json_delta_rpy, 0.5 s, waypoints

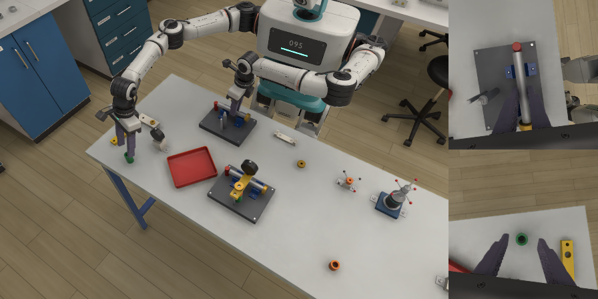R 669 -418 77, 24 -9 -97, -35 -94 0, 58. L 314 -150 71, -1 -17 -99, -100 9 0, 19. Base. Camera 1066 189 959, -51 -26 -82, -46 89 0

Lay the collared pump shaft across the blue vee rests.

{"right": {"position": {"x": -0.7, "y": -0.7, "z": 0.1}}, "left": {"position": {"x": 0.0, "y": 0.0, "z": -6.0}, "rotation": {"roll": -0.2, "pitch": 0.4, "yaw": 0.0}, "grip": 0.00}}
